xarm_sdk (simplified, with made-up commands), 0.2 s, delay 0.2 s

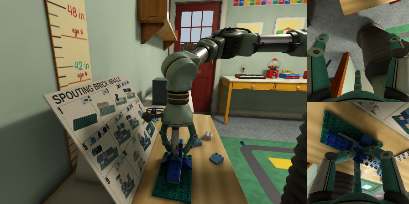R 601 -80 64, -1 2 -100, -27 -96 -1, 28, tips 0 -15 144, 22 10 146, -24 11 146. L 346 113 325, 0 0 -100, 10 -100 0, 142, tips 0 82 147, 71 -41 147, -71 -41 147. Base. Camera 676 350 334, -1 -96 -27, -100 1 0
right.set_servo_cartesian([600.6, -79.9, 63.9, -179.2, 0.9, -15.5])
right.set_gripper_position(166)
right.move_thumb(0.0, -15.0, 143.9)
right.move_index(22.1, 9.5, 145.5)
right.move_middle(-24.2, 11.0, 145.6)
left.set_servo_cartesian([346.0, 113.0, 324.7, 179.9, 0.1, 5.7])
left.set_gripper_position(850)
left.move_thumb(0.0, 82.0, 146.6)
left.move_index(71.1, -41.0, 146.5)
left.move_middle(-71.1, -41.0, 146.5)
base.move(0.0, 0.0, 0.0)

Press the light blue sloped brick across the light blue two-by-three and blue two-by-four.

right.set_servo_cartesian([600.7, -80.7, 70.2, -179.0, 0.8, -15.5])
right.set_gripper_position(280)
right.move_thumb(0.0, -30.2, 146.3)
right.move_index(27.4, 15.9, 146.7)
right.move_middle(-27.1, 15.3, 146.8)
left.set_servo_cartesian([345.0, 112.8, 325.1, 180.0, 0.1, 5.6])
base.move(-0.1, -0.1, 0.0)
